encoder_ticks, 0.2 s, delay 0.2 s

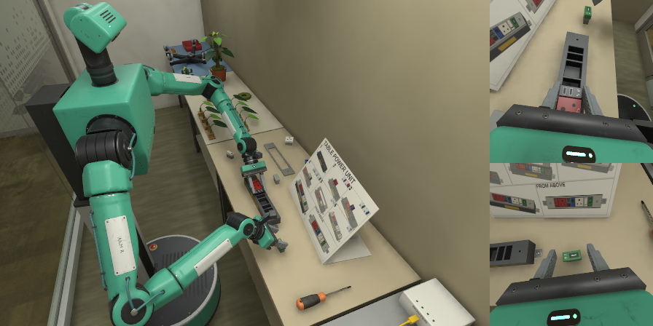R joints 2 45 -25 115 -158 50 28, 556 -292 80, 69 17 -70, 24 -97 0, 60. L joints 67 33 -106 95 84 -20 156, 537 -3 56, 12 -70 -70, -99 -17 1, 43. Torso joints 735. Base. Camera 362 -911 942, 10 78 -62, 99 -16 -4
2070,2562,1758,3351,245,2622,2365,60,2806,2420,837,3131,3008,1816,3822,43,735,0,0,2048

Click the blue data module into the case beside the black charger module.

2069,2562,1758,3351,245,2622,2365,60,2806,2421,838,3132,3011,1814,3819,60,735,0,0,2048
